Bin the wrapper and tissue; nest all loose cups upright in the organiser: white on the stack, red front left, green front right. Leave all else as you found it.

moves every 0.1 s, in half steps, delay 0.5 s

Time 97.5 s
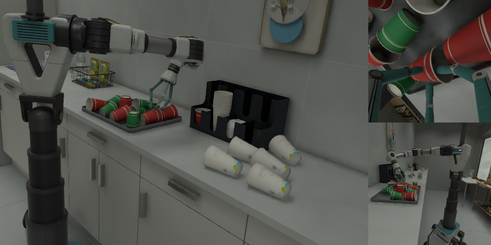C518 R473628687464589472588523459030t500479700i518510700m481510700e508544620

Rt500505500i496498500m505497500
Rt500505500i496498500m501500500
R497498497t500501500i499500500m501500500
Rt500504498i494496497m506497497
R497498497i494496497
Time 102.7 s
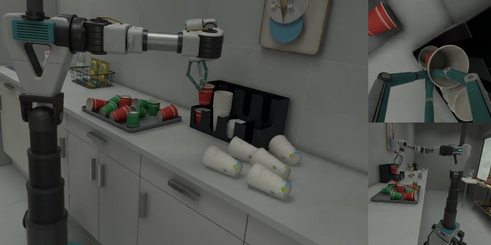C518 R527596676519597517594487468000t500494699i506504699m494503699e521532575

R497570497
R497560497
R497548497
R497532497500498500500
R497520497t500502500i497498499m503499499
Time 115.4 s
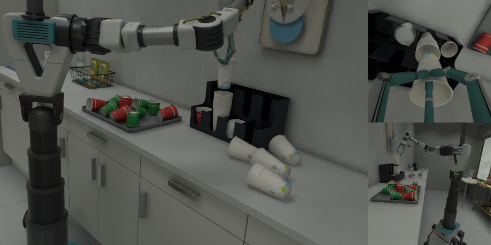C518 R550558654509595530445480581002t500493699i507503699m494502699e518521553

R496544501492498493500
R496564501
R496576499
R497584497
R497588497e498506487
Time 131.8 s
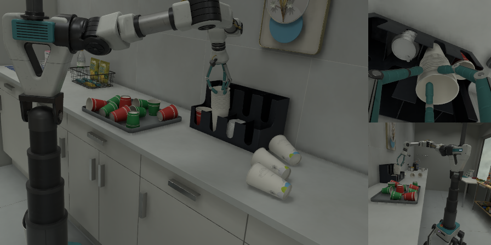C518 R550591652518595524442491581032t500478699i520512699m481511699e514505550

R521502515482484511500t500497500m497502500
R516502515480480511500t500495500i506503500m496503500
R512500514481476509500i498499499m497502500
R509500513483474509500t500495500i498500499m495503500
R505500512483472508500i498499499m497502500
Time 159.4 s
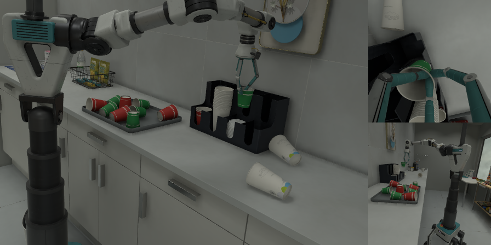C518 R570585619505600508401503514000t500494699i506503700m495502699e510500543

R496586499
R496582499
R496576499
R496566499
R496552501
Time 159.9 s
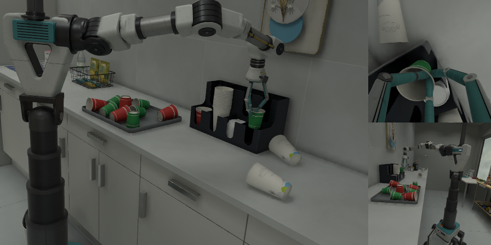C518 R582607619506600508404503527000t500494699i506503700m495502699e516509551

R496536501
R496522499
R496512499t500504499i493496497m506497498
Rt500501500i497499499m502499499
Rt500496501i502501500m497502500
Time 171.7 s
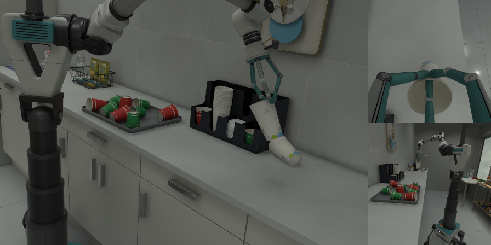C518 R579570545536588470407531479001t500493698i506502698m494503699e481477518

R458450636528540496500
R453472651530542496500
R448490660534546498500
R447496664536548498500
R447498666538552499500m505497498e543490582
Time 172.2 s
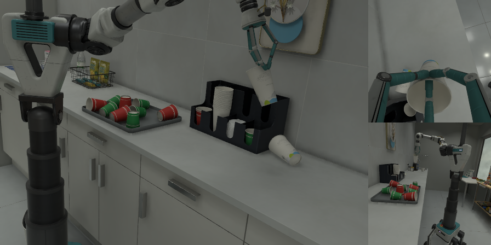C518 R574545563535591478407536501000t500493698i505502698m494502699e487489514

R448498666539554501500
R449498664539554503500
R448500660540556506500
R450508654539558508500
R452518646541560508500
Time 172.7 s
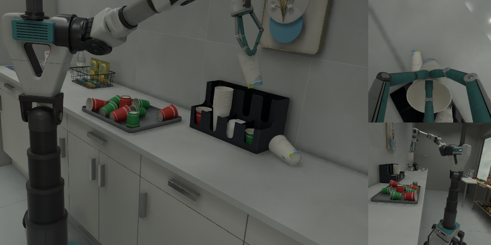C518 R565539594532594488413534537000t500493698i505502698m494502699e496487527

R456538635541560510500
R460558620540558512500
R467578597534550512500
R474590572528540510500
R482594545519528508500e528550512
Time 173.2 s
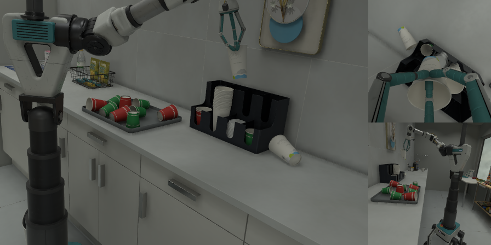C518 R555540628528596501435518574000t500493698i505502698m494503699e503484544

R489592524513516506500
R493588508
R496586501
R496586499
R496584499
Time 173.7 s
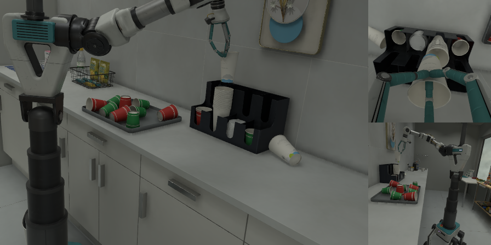C518 R547552653524596515467493594000t500493698i505502698m494503699e509489555

R496578499
R497570497
R497558497
R497544497
R496528499
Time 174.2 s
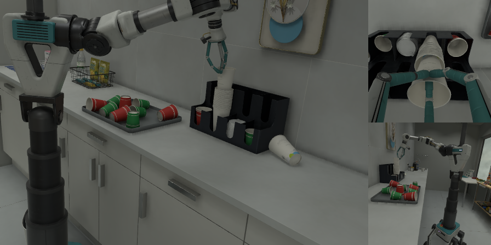C518 R546571657523596519475487596000t500493698i505502698m494503699e512496555

R497518497i497499499m503498499
Rt500501500i499500500m501499500
Rt500499500i501500500m499500500
R495498496t500498500i502501500m499501500
R495498496t500500499i500500499m501500500
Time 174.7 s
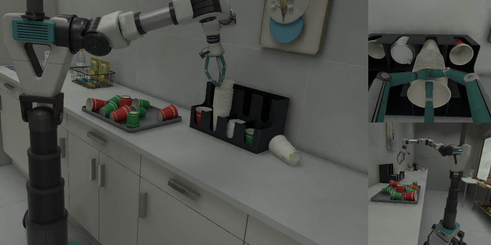C518 R546585657523596519474487596000t500493698i505502698m494503699e513499556

Rt500499500i501500500m500500499
Rt500496500i503502500m497502499
hold
hold
hold
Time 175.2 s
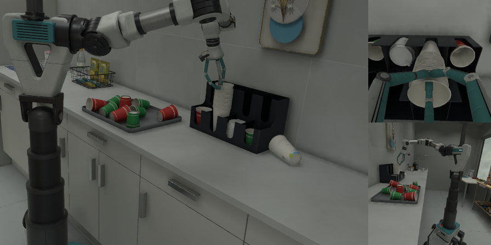C518 R546588656523596519474487596003t500492698i506502698m492503699e514500556

Ri501501501m499501501
hold
hold
hold
hold
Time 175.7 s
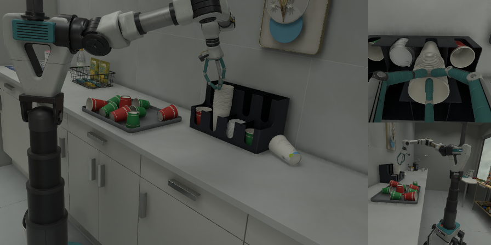C518 R546588656523596519474487596010t500488698i509504698m490505698e514499556

hold
R497496495
hold
hold
R497498497
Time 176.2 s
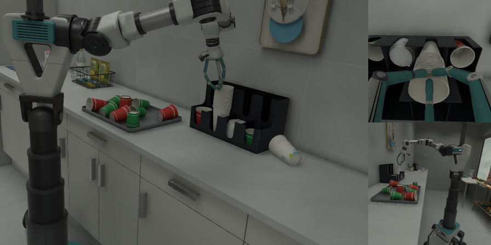C518 R546588656523596519474487596012t500488698i510505699m488506699e514499556

R497498497t500499501i501501500m499500500
Rm499501500
Rt500498501i502501501
Ri501501501
R496492499
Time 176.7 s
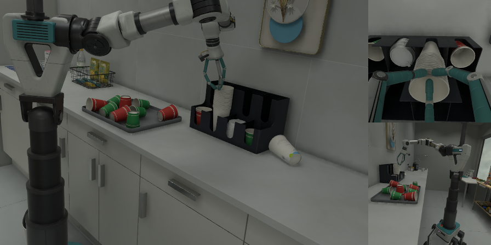C518 R546588656523596519474487596012t500488698i510505699m488506699e513499556

R496484499
R487468502498496499500
R474454505496488501500t500498500i502501500m499501500
R444444514490472505500t500493500i507504500m494504500
R416442523485456508500i506504500e512518522
R381450536481440513500
R358462543481426515500
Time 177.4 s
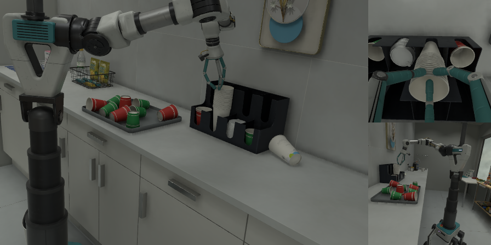C518 R546587656523596519474487596016t500486699i512507700m487507699e513499555

R351476545482424518500
R356486543485426516500
R363494539487432517500
R370496536491434516500e506520571
R373498535492436519500e487460565
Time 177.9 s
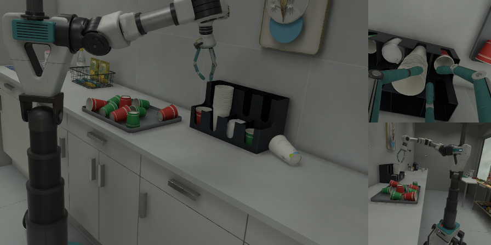C518 R531577660514598515451493587030t500479699i518511700m482511699e514500558

R370498538496434520500e474428565
R358502541498428522500e471436577
R353516544501424525500
R360538544504422528500
R372564539507422531500
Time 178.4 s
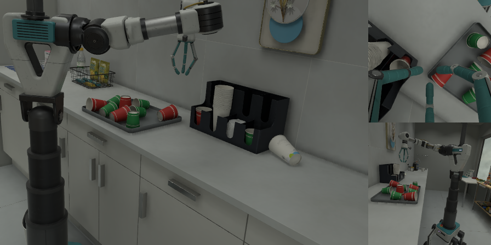C518 R501576668496600508415493553030t500479699i518511700m482511699e518510574

R383590536509422532500
R390612532513422533500
R394628533517424534500
R399628530519428535500
R408620527519434535500
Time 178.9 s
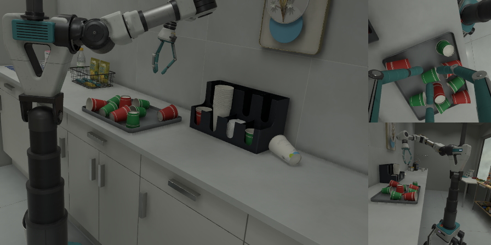C518 R472579676479598499402479504030t500479699i518511700m482511699e512496590

R425600521519446529500e477548577
R443574516516460524500e476528560
R464546510512476514500e480508540
R480522503e490506520
Re498506506
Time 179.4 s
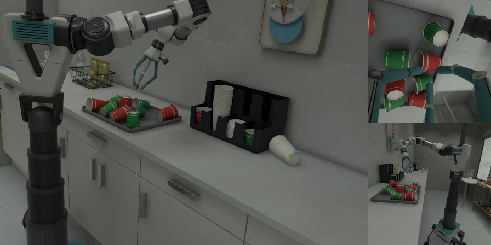C518 R449602683460591490422460452030t500479699i518511700m482511699e509503610

hold
R499498498500500500500
hold
hold
R497506497
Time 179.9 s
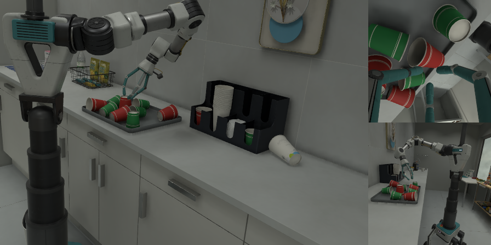C518 R439614686451586486441456432030t500479699i518511700m482511699e504508622

R497514497e496502507
R495530496e492502514
R492540498e490506518
R490546497500502500500e487508523
R493548496e487508523
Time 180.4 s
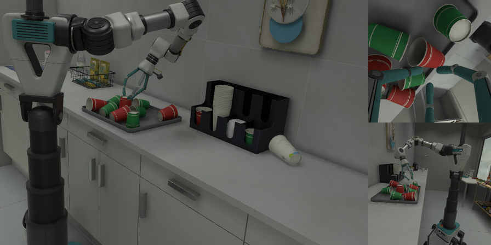C518 R439614686451586486442456432030t500479699i518511700m482511699e504509622

R492542493
R488534490
R486522490
R487510488
R490504491
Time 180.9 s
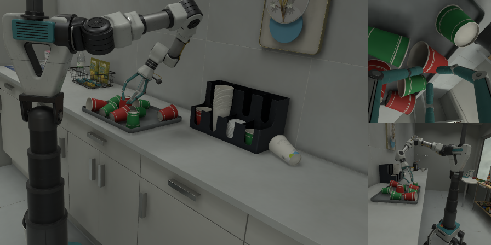C518 R438622686450586486441455432030t500479699i518511700m482511699e502509625

hold
R497498497
Rt500502500i497498500m502498500
Rt500504500i495497500m504497500
Rt500504500
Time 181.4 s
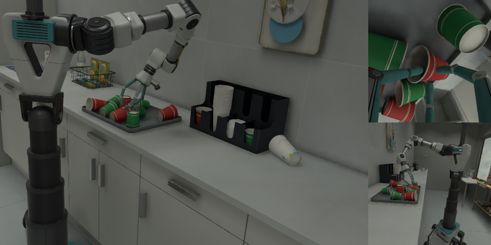C518 R436628684450586487441455433030t500479699i518511700m482511699e500510628

Rt500504500i495497500m504498500
Rt500504500i495497500m504498500
Rt500504500i495497500m504498500
Rt500504500i495497500m504498500
Rt500501500i499499500m504498500
Ri497498499m502499500
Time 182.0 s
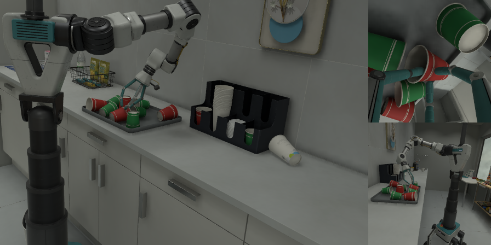C518 R436628684450586487441456433022t500482699i514508700m485508699e500510628

Rt500505498i493495496m506496497
R497496497t500506498i492495497
R493492494
R488486490
R480478482
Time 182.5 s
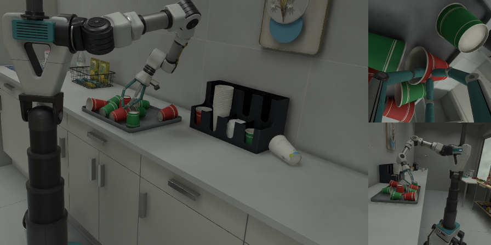C518 R436628684450586487441455433012t500486700i509506700m490506700e500510628

R474470476i496495498
R467464469
R465460469t500504499i496496498m504498499
R470448474
R479438481
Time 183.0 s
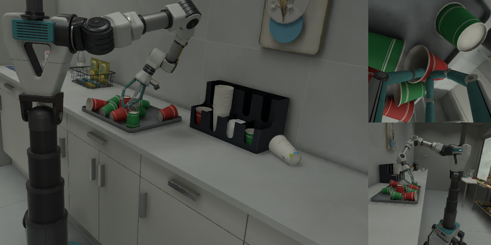C518 R435627684450586487441455433006t500487699i505505699m493504698e501509628

R487438488
R492446493
R497464497t500502499
hold
hold
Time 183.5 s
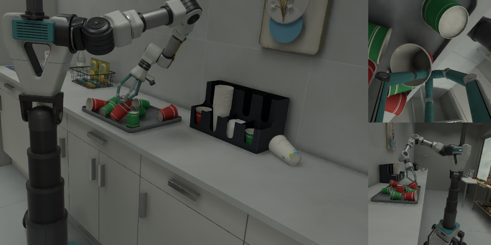C518 R430620679451586487441456433000t500491698i504503698m494502698e501504625

Rt500502500
hold
hold
R509488497501500496500m504499499
R522476496504500493500i495497498
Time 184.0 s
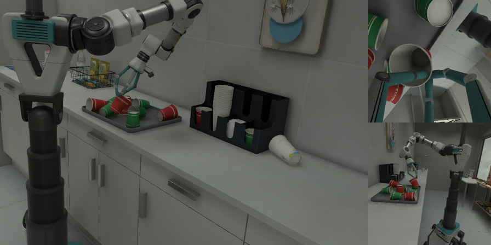C518 R428611678451586487441456433000t500492698i504503698m494502698e501499621

R547456495506502487500
R568436495509502484500
R593418494511502478500
R611406493512502472500
R623410493513504470500
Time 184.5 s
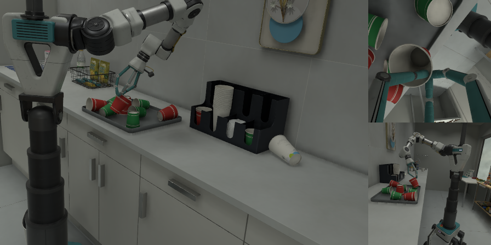C518 R429611677451586487441456433000t500492698i504503698m494502698e501499621

R631422493514504469500
R640442494514504469500
R648462494514504469500
R653480491514504469500e517502434
R657490492514504469500
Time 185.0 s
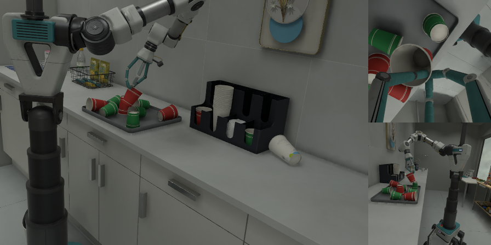C518 R444599677461592493435467431000t500492698i504503698m494502698e504490609

R657496490514504469500
R657498492514504469500
R652504493514504469500
R646514493514504469500
R631530493513504470500
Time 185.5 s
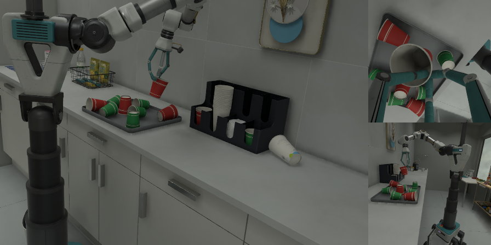C518 R475588677481598504428489431000t500492698i504503698m494502698e506484592

R612548494512502474500
R583566495508502479500
R554580495
R526588497502502492500
R509588497t500503499
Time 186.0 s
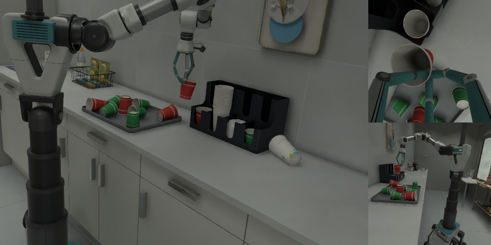C518 R509589676502599514426511433000t500492698i504503698m494502698e508486582

R501584498
R497576497502500499500
R497562497
R497548497
R496532499
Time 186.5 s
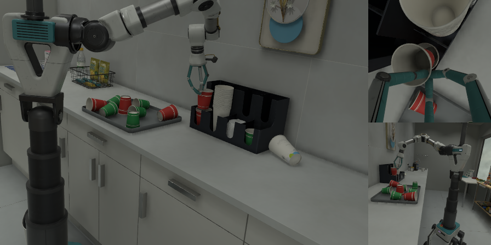C518 R527602676514597519428523435000t500492698i504503698m494502698e511491582

R497520497t500502499i496498499m503499499
Rt500501500i499499500m501500500
R495500496t500499500i501500500m499500500
Rt500499500i502501500m499501500
R493500496i501500500m501500500
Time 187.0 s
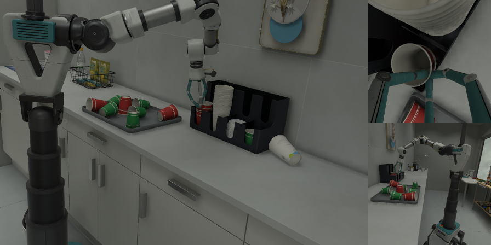C518 R527618676515597520428524435000t500492698i504503698m494502698e514498587

R495498496i501501500m500501500
Rt500497500i503502500m497502500
Ri503503500
Rt500498500i503502501
Ri503502501
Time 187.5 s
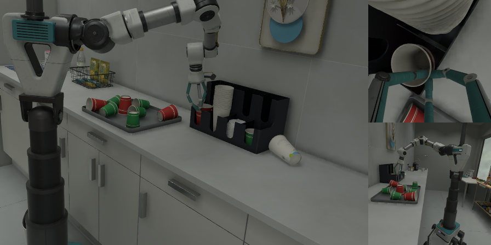C518 R527621676515597520428525435002t500491698i504503698m493503698e514499587

Rt500501500
hold
Rt500499501i503501501m499501501
Rt500498501
Rt500498501m498502501
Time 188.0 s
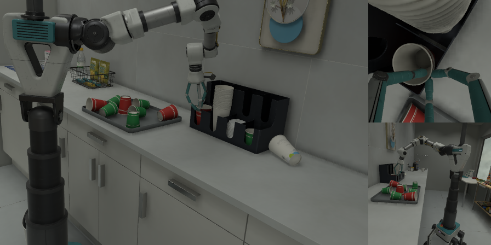C518 R527621676515597520428525435008t500488698i507505698m490505698e514499587

Ri501501500
Rt500499500i501501500
R497492497
R497486497
R494470498501498498500
R490450499501494498500
R479422502501486496500t500494500i505503500m495503500
R465394504504478495500t500493500i506503500m493504500
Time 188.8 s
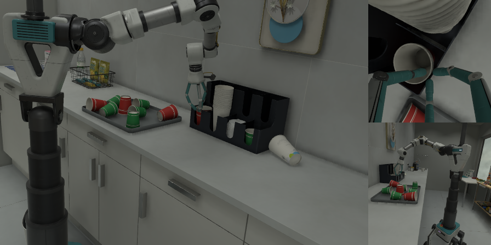C518 R527621676515597520428525435015t500486699i512507699m488507699e514499587

R448380507504468493500t500494500
R428380510505462491500
R406400516505458489500
R383428522506456487500
R365456527506456487500
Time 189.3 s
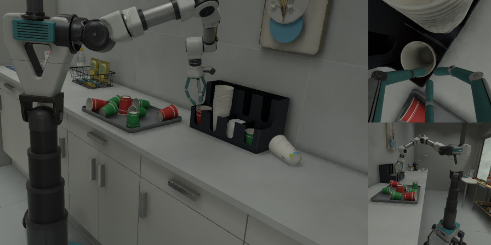C518 R525612676516597521431526432022t500482699i515509699m485508699e513495585

R350478528506456487500
R343492530506456487500e462460564
R339504529506458485500e453454580
R343518530506456485500e449464593
R348538528506456485500e463494602
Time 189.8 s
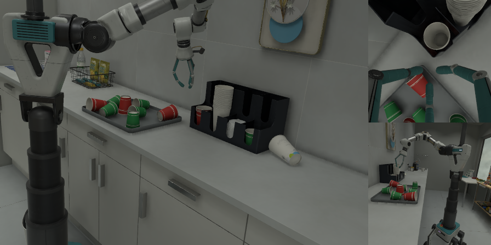C518 R508592680516594529454533418030t500478699i518510699m481511699e508484579

R359562525505456483500e486536609
R372586522505458483500e498568618
R385598520507460483500e501588621
R398598520506462485500e497592614
R416582515508470488500e495582594
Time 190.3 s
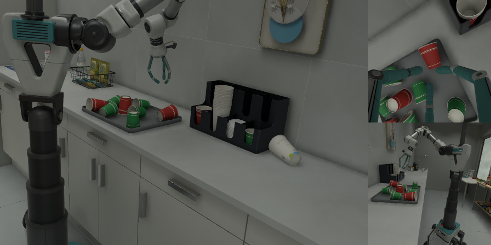C518 R477592687516591537485540410030t500478699i518510699m481511699e498473593

R437560508505478491500e490560570
R459536504504486495500e489534543
R477516501503492497500
R490506499
hold
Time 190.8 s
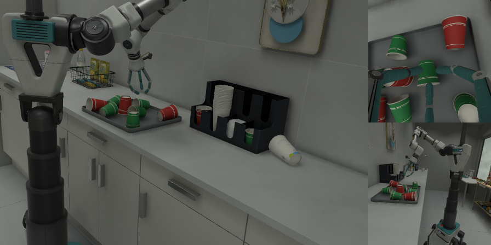C518 R453610693515588545516542411030t500478699i518510699m481511699e494483619

hold
hold
R499506498
R498514499
R500528500
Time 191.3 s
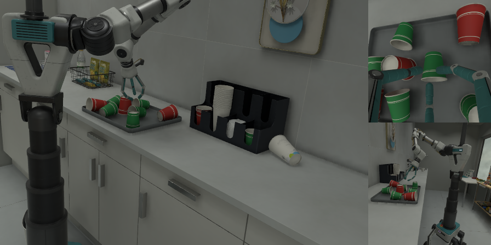C518 R446616694515587548525544414030t500478699i518510699m481511699e491491629

R499540502
R499548502
R499550502500498500500
R503542505
R506534508
R507520511
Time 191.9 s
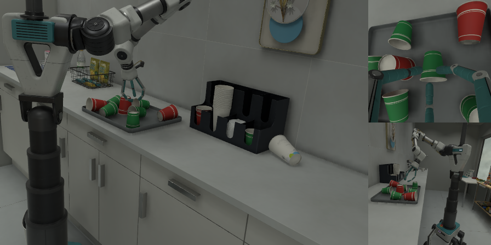C518 R446619695515587548525544414030t500478699i518510699m481511699e491492630

R506512508
hold
hold
hold
Rt500503500i498499500m502499500
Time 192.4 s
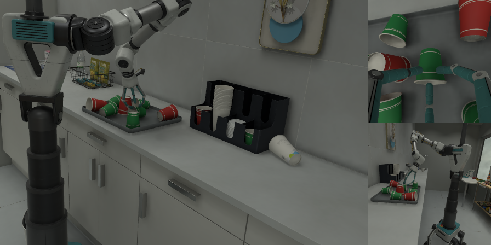C518 R447629696514587548525544414030t500478699i518510699m481511699e490499635

Rt500505500i496498500m504498500
Rt500505500
Rt500505500i496498500m504498500
Rt500505500i496498500m504498500
Rt500505500i496498500
Rt500505500i496498500m504498500
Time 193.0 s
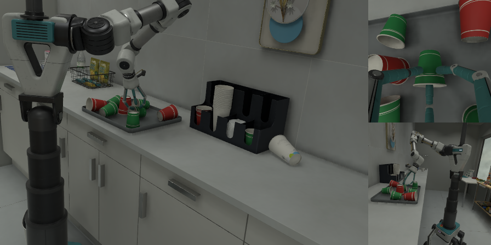C518 R448630697514587548525544414028t500480699i517510699m482510699e490500636

Rt500505500i496498500m504498500
Rt500505500i496498500
Rt500501500i499499500m501499500
Rt500504498i495497497m506496497
Rt500504498i494497497m507495497
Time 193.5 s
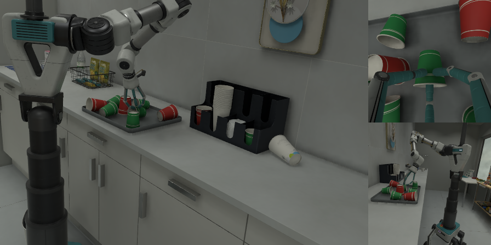C518 R448630697514587548525544414013t500489699i511506699m488507699e490500636

R498496499t500505498i493497498m508495497
R503492503
R510486509
R519476520
R527466529
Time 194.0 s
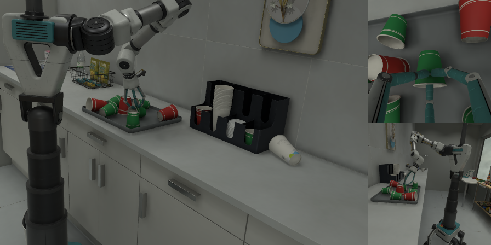C518 R448630697514587548525544414006t500493699i508503698m489506699e490500636

R527450529
R522436523
R511434514i497498499m503498499e509460463
R503440505i498499499m502499499
R500460500
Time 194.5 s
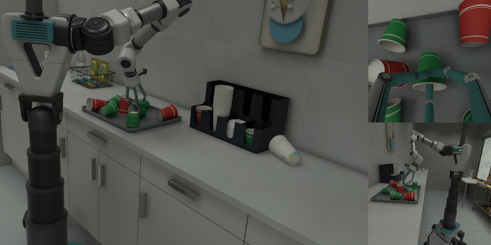C518 R450627699514587548525544414002t500494698i506503698m491505699e491499634

R498478499
hold
hold
hold
hold
